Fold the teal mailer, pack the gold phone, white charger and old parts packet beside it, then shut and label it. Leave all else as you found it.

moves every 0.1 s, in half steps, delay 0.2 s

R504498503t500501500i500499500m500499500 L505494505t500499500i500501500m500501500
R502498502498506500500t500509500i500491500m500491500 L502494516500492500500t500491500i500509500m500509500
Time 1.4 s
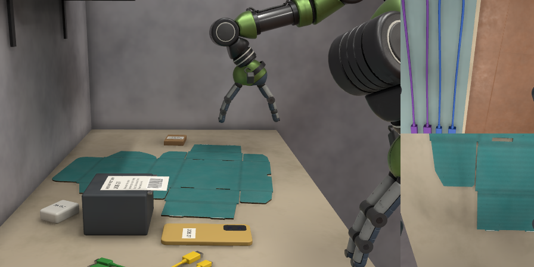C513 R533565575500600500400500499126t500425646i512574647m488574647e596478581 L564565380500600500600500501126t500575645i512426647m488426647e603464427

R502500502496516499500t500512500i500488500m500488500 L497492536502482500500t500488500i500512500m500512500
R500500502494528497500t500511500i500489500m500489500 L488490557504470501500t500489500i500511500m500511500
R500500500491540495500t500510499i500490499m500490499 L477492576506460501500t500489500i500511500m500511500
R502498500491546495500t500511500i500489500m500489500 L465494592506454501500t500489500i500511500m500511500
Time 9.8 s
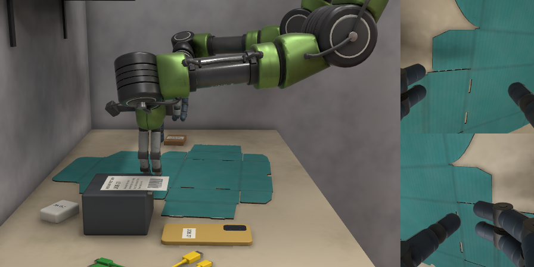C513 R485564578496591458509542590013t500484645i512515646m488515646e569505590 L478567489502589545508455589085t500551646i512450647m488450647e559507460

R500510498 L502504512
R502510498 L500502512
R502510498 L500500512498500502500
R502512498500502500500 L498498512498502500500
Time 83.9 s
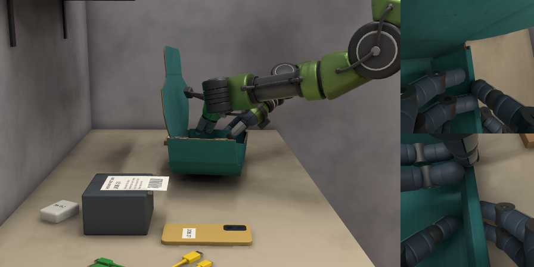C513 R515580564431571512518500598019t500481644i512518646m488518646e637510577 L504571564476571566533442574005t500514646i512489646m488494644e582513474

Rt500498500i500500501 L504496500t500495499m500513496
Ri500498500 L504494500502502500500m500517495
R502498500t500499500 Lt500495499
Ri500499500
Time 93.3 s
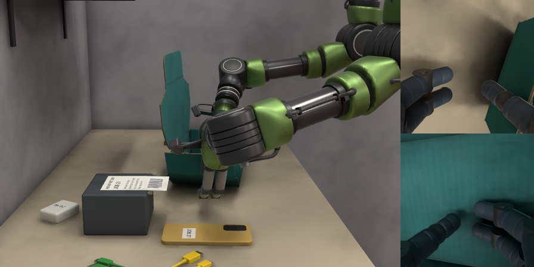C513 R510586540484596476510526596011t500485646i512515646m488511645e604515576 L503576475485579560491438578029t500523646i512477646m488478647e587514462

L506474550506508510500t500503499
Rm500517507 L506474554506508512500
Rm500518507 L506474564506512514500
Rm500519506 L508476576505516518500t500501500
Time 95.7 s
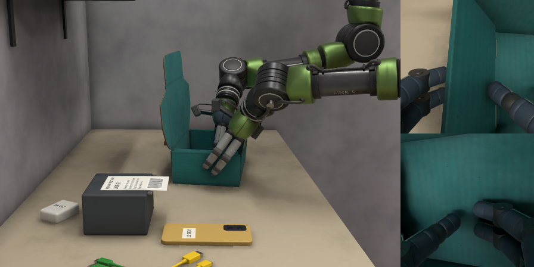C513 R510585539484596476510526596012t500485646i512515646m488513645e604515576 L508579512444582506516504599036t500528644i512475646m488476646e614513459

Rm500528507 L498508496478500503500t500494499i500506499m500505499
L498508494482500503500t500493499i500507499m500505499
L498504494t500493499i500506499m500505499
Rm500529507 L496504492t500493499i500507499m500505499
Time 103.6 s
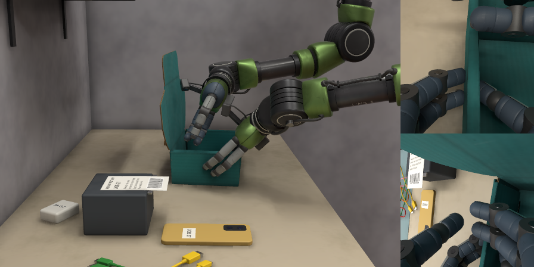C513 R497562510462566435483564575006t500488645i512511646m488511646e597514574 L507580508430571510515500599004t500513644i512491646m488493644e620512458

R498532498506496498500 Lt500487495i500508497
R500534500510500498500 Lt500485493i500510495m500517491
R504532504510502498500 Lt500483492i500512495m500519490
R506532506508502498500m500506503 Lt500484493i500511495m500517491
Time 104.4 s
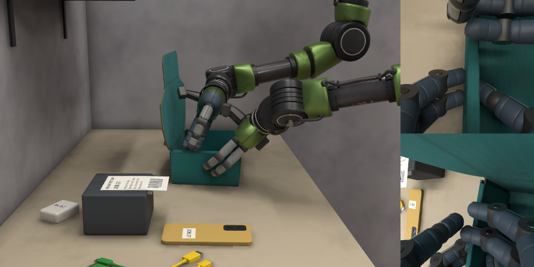C513 R495568511463570439483560578000t500488645i512508645m488499640e594514573 L507580508430571510515500599004t500513644i512491646m488493644e620512458

R512530500i500508504m500529512 Lt500493497i500504498
R512530500i500509505m500533513 Lt500493497m500510495
R512530500i500511505m500536513 Lt500494498i500503499m500510496
Ri500512505m500540514 Lm500509496
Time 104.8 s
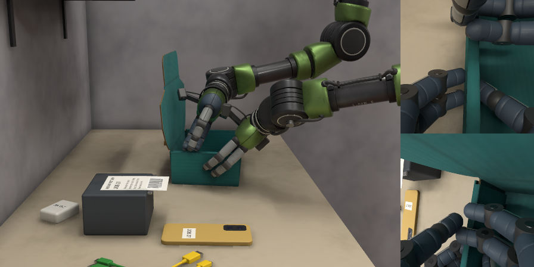C513 R495569511462570440483559579000t500487646i512505644m488495639e594514573 L507580508430571510515501599005t500514644i512491646m488493644e620512458

Ri500513505m500544513 Lt500493498
Ri500514505m500548513
Ri500515505m500551513
Ri500516505m500554512 Lt500494498i500503499m500508497
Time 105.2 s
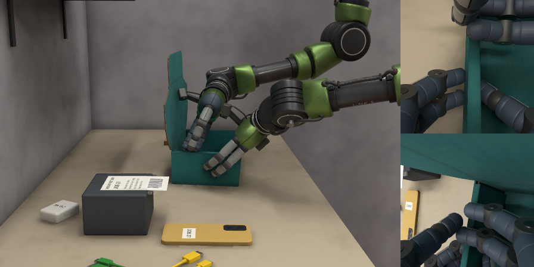C513 R495569512462570439483559579000t500487646i512506645m488496639e594514573 L507580508430571510515501599006t500514645i512491646m488492644e620512458

Ri500517506m500556512 Lt500495498i500502499m500507497
Ri500517506m500558511 Lt500496498
Ri500518505m500559510 Li500501499m500506497
Lm500506498
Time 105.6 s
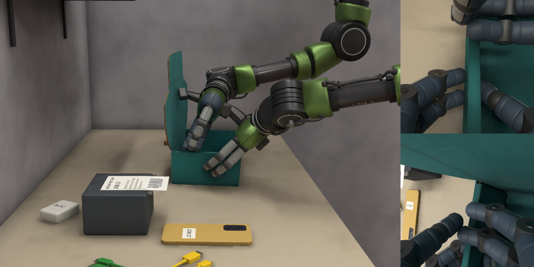C513 R495569511462570439483559579000t500487646i512508645m488497640e594514573 L507580508430571510515501599006t500514645i512491646m488492644e620512458

Ri500517505 Lt500494498i500502499m500507497
Ri500517504 Lt500493498i500504499m500508497
R510532500 Lt500492497m500509496
R508526500
R508518498500498498500m500556509 Lt500493498i500503499m500508497
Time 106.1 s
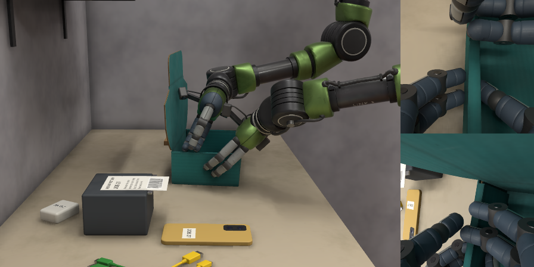C513 R496568511462570439483559579000t500488646i512510646m488500641e594514573 L507580508430571510515501599006t500515645i512491646m488492644e620512458

R508510496498498498500 Lt500494498
R506500494496498498500i500514504 Lt500497499i500501500m500504499
R504492496496498498500i500511503 Lt500499500i500501500m500501500
R504480498i500506502 L500498502t500501500i500499500m500499500
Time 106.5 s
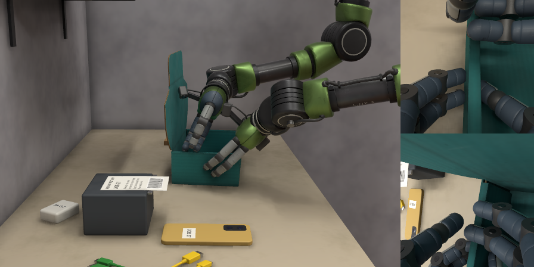C513 R496567510463569438483560578005t500488646i512516648m488505643e594514573 L507580508430571510515500599006t500515645i512491646m488493645e620512458

R504468502498498500500i500498500 L500496502t500502500i500497500m500497500
R506454514500502500500t500491500i500498497m500546499 L500490500t500504500i500496500m500496500
R511446532502512494500t500483500i500504496m500539495 L500480500t500507500i500490500m500491500
R516434551502524490500t500476500i500514497m500500496 L502468500t500507500i500490500m500490501
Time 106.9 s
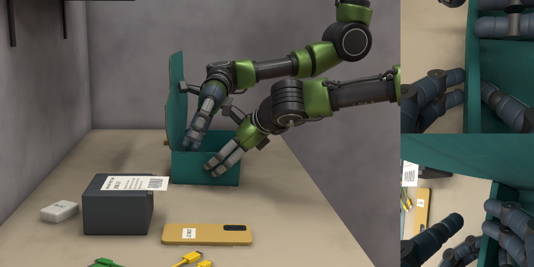C513 R496563510464568437483562577021t500488646i512525651m488527650e595514574 L507580508430571510515500599009t500516645i512490646m488491645e620512458

R524434569504534486500t500473500i500522499m500490498 L504456500t500504500i500491500m500491501
R529436585507542482500t500480500i500519500m500487500 L504442500t500502500m500494501
R529438597507544480500m500493500 L502432500
R527440605507546480500i500505499 L498430496502496498500m500498501
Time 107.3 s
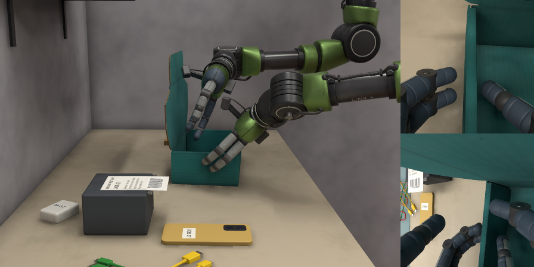C513 R498554517461571442493561579061t500465646i512534647m488553647e604515575 L507576509430571510515500599025t500523645i512480646m488481646e621511457

R525442613507546480500 L496438488506486494500
R522444619509548478500 L495450476508476490500
R518446623509548478500 L495462466512466486500
R514448624509548478500 L493474456514460484500
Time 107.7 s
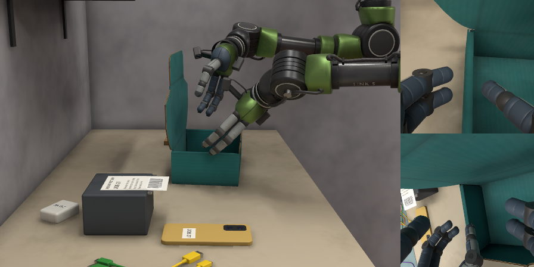C513 R502545533457578455519557580075t500453646i512545647m488547647e616515576 L507565508431572510513499599029t500523645i512478646m488478647e623511457

R510454624509546478500 L492484450517456482500
R502458624511546478500 L492492444517454482500
R494462622511546476500 L492498440515454482500
R482468618511546476500 L492504436515454482500
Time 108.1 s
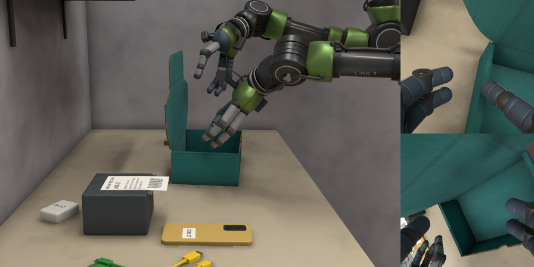C513 R504537553457585469546550573075t500453646i512546646m488546647e621514575 L506560501436577502492491599029t500523645i512478646m488478647e625510457

R473476611511546476500 L492510434515454482500
R463484605511546476500 L492514432515452482500
R455494599511546478500 L492516430515452482500
R449504590511546476500 L494518428513452482500
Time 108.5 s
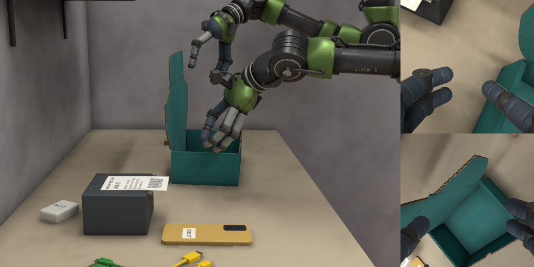C513 R502532573462591484569539561075t500453646i512546646m488546647e615515574 L505561491445583494467485593029t500523645i512478646m488478647e625510460

R445516586511546476500 L494520426513454482500
R446524578511546476500 L496522426513454482500
R446532572511546476500 L496524426515454482500
R448536564511546476500 L498524426515452482500
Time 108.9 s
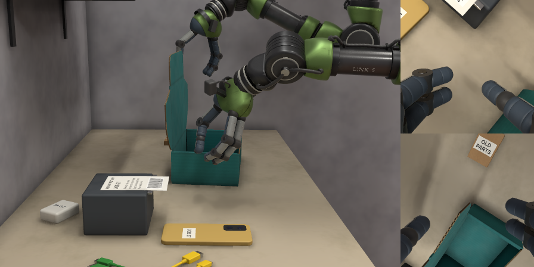C513 R494532588473596498586526543075t500453646i512546646m488546647e603515577 L503564480456589488442483580029t500523645i512478646m488478647e624511463

R452538559511544476500 L500526426515452482500
R458536551511542476500 L500526428513452482500
R465532541509538478500 L502526428512452484500
R475524529506530484500 L502526430514454484500
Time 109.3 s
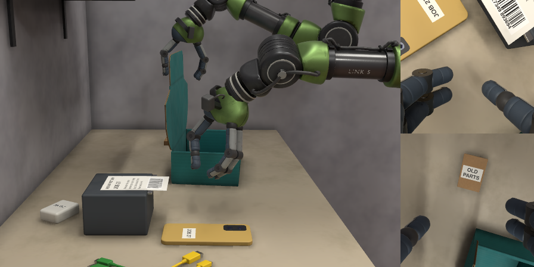C513 R486538599487599508597511521075t500453646i512546646m488546647e590513580 L503568468469594486422484561029t500523645i512478646m488478647e620512466

R485514518 L502526430514454484500
R496506508504510496500 L502526434514454484500
L504526436514452484500
R502498500 L502526442516452484500
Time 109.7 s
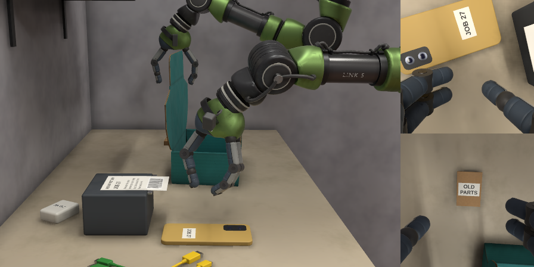C513 R481543605499599513600501503075t500453646i512546646m488546647e581511582 L503572457481597487408487537029t500523645i512478646m488478647e615513468

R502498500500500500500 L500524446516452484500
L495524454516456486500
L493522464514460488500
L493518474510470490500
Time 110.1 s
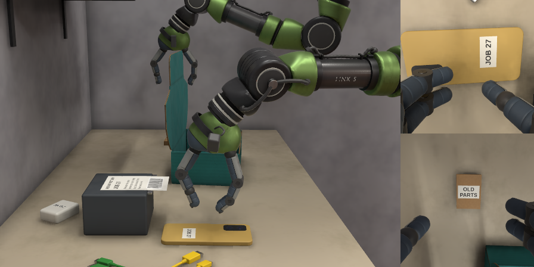C513 R481543606500599514600500502075t500453646i512546646m488546647e581511581 L504577447493599493401494511029t500523645i512478646m488478647e609514469

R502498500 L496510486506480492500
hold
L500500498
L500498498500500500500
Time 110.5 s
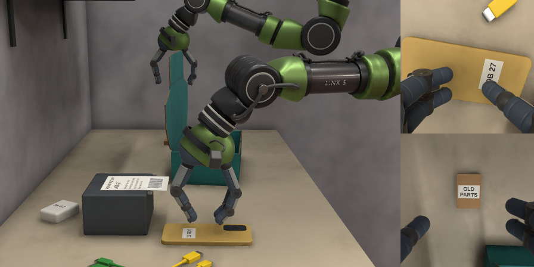C513 R481543606500599514600500502075t500453646i512546646m488546647e581511582 L503580443500600499400500492029t500523645i512478646m488478647e603515468

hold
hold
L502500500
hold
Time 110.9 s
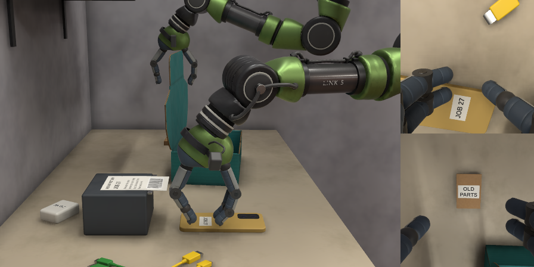C513 R481543606500599514600500502075t500453646i512546646m488546647e581511582 L502580442501600500400500491029t500523645i512478646m488478647e602515468

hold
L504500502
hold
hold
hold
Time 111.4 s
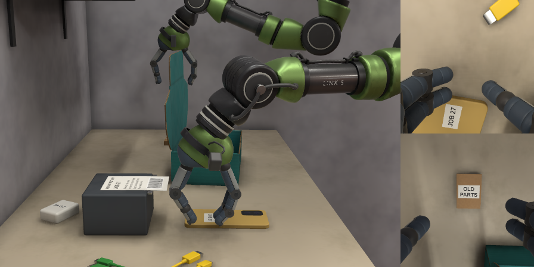C513 R481543606500599514600500502075t500453646i512546646m488546647e580511582 L502580442501600499400500491029t500523645i512478646m488478647e602515468

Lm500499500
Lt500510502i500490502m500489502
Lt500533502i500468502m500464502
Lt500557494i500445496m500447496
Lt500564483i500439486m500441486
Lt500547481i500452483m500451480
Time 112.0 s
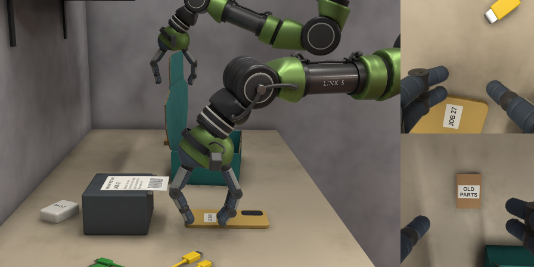C513 R481543606500599514600500502075t500453646i512546646m488546647e580511582 L503580442500600499400500491050t500534648i512468648m488467649e603515468

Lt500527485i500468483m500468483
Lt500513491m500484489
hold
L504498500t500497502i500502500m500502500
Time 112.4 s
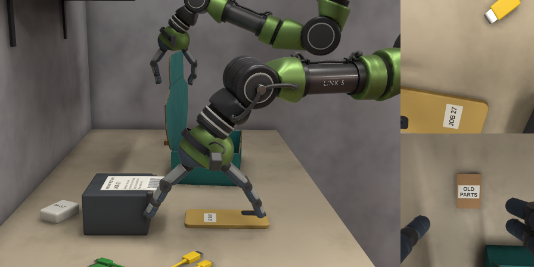C513 R481543606500599514600500502075t500453646i512546646m488546647e581511582 L503580442500600499400500491126t500597631i512405634m488404633e603515468

L524498497502500502500i500505502m500505503
L548496493i500505502m500506503
L566496506502508504500t500496502i500506503m500505502
L571496530502516502500t500498501i500501500m500501500
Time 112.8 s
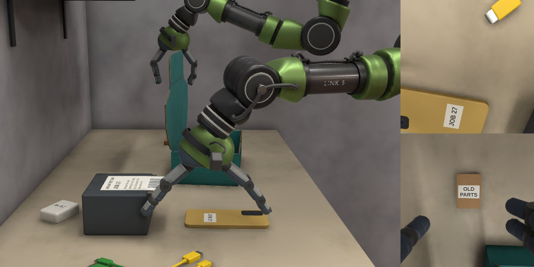C513 R481543606500599514600500502075t500453646i512546646m488546647e581511582 L503580442500600500400500491126t500599630i512402631m488403632e603515468

L554498560502528502500t500496503i500504503m500503502
L529500583500536500500t500498501i500501500m500499500
L503500588500542498500t500498501
L483502584498540498500i500499499
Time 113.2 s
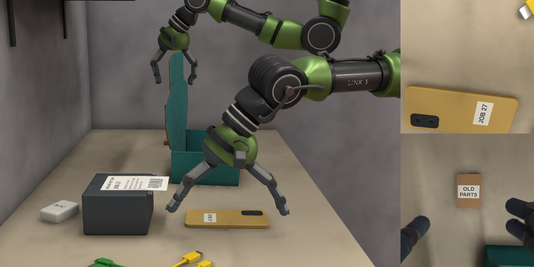C513 R481543606500599514600500502075t500453646i512546646m488546647e581511582 L513580446499600501400499498126t500595632i512407634m488408634e613513471

L482500557500530500500
L489500534500518500500
Li500499500
hold
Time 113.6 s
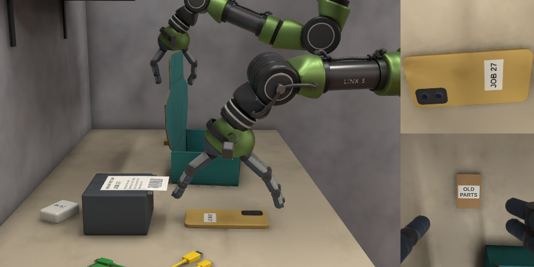C513 R481543606500599514600500502075t500453646i512546646m488546647e580511582 L512580459500600500402500519126t500593633i512408635m488407634e614513469

hold
hold
hold
hold
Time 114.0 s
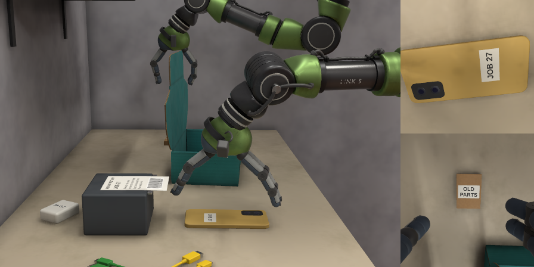C513 R481543606500599514600500502075t500453646i512546646m488546647e580511582 L512580461500600500403500523126t500593633i512407634m488407634e614513468

L500498498
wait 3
L502500498500492500500
L502502498500486500500
L502504498500480500500
L504506500500480500500
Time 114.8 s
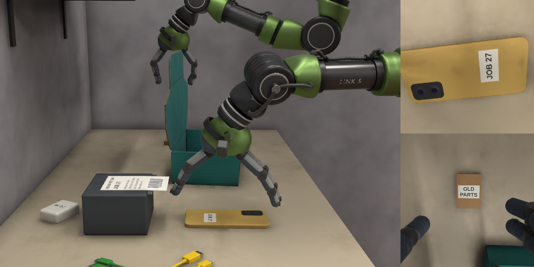C513 R481543606500599514600500502075t500453646i512546646m488546647e580511582 L511580460500600500402500522126t500593633i512407634m488407634e614513468

L502512500500484500500
L502520500i500499499m500499499
L502532498t500496503i500502501m500502501
L502540500t500498502m500503502
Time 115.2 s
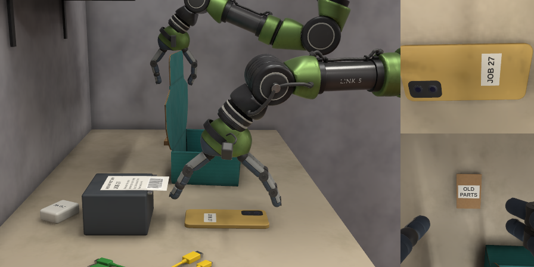C513 R481543606500599514600500502075t500453646i512546646m488546647e580511582 L512581460500600500401500512126t500593633i512407634m488407634e614513468

L502536500t500496503
L502528500t500501500
L502516500t500501500i500501501
Lt500501499
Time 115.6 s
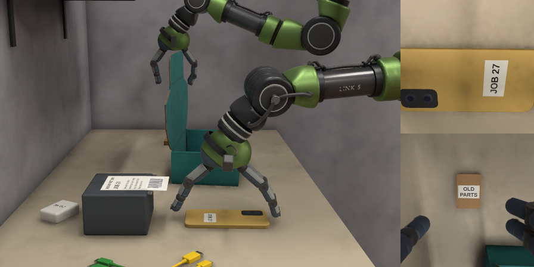C513 R481543606500599514600500502075t500453646i512546646m488546647e580511582 L512587460500600500400500510126t500591635i512409635m488409636e613513468

hold
Lt500497501m500501500
Lt500494504i500503502m500503502
Lt500498502m500502502
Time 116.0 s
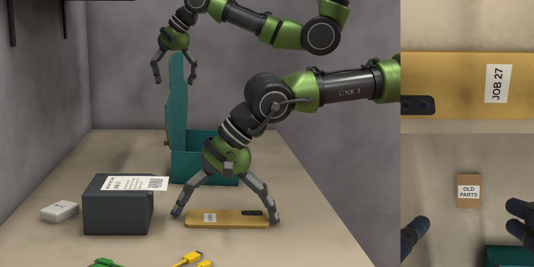C513 R481543606500599514600500502075t500453646i512546646m488546647e580511582 L512589460500600500400500510126t500591635i512409636m488410636e613513468

Lt500497502i500505503m500504503
Lt500499501m500503502
Lt500496503i500510507m500506504
Li500499500
Lt500496503m500505503
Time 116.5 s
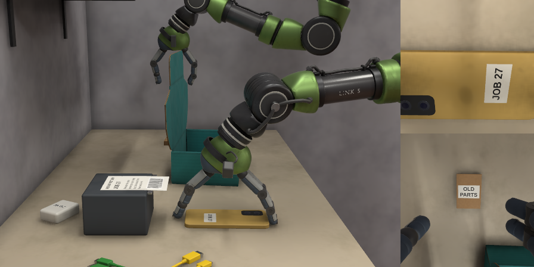C513 R481543606500599514600500502075t500453646i512546646m488546647e580511582 L512589460500600500400500510126t500587638i512413638m488413639e613513468

Lt500494503m500505503
Lt500494503m500506503
Li500506503m500504502
Lt500487506i500513507m500511505
Lt500478508i500519508m500518507
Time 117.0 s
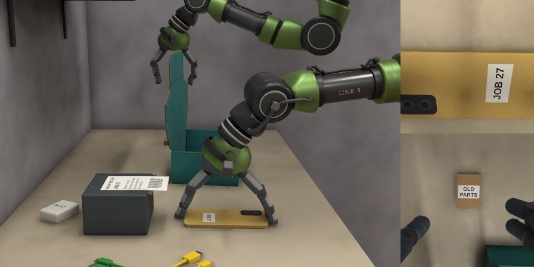C513 R481543606500599514600500502075t500453646i512546646m488546647e580511582 L512589460500600500400500510126t500583641i512412638m488416641e613513468

Lt500476508i500518507m500520507
Li500518507m500520507
Lt500477508
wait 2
L504500498
L504492498
L502482498
L502466500
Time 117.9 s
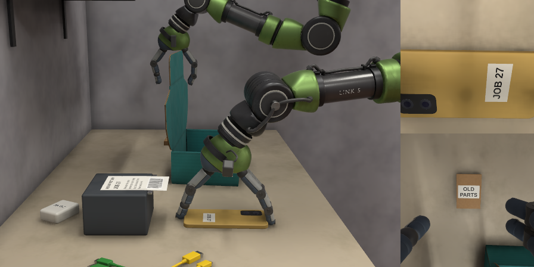C513 R481543606500599514600500502075t500453646i512546646m488546647e580511582 L512588460500600500400500510126t500581641i512416641m488418642e613513468

L500450500
L502434500
L502426500
L502440500
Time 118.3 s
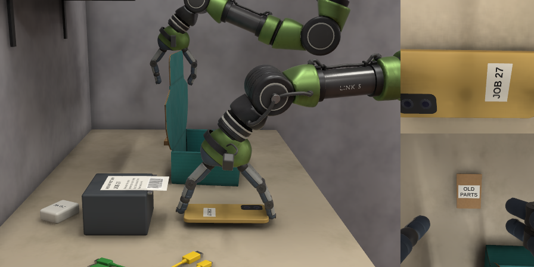C513 R481543606500599514600500502075t500453646i512546646m488546647e580511582 L512584460500600500400500510126t500581641i512416641m488418642e614513468

hold
hold
hold
Lt500478508i500517507m500521508
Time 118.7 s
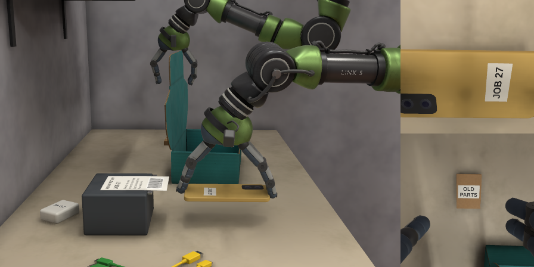C513 R481543606500599514600500502075t500453646i512546646m488546647e580511582 L512575460500600500400500510126t500581641i512416641m488418642e615513468

hold
L502496502500502500500
L506492512500510500500
L509486524498520500500
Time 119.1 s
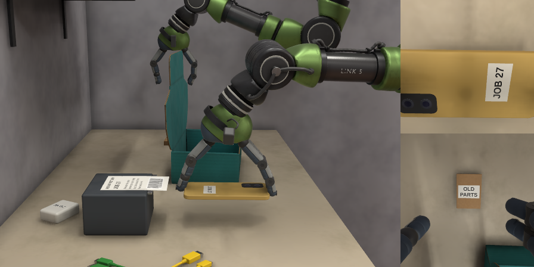C513 R481543606500599514600500502075t500453646i512546646m488546647e580511582 L512575460500600500400500510126t500582641i512416641m488418642e615513468

L511480540498532500500
L510474554498542500500
L510470564500548500500
L508466572500550502500
